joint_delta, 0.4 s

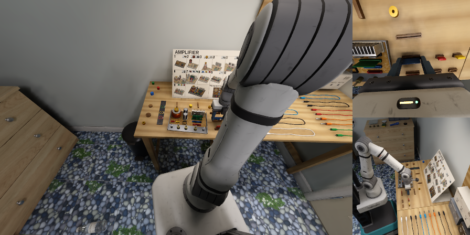R joints 35 6 129 0 45 -19, 359 -207 31, 0 1 -100, -27 -96 0, 52. Torso joints 305. Base. Head -14 50. Camera -2 132 552, 62 -15 -77, -24 -97 0

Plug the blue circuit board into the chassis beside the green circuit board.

R500500500500500500485 B500500500
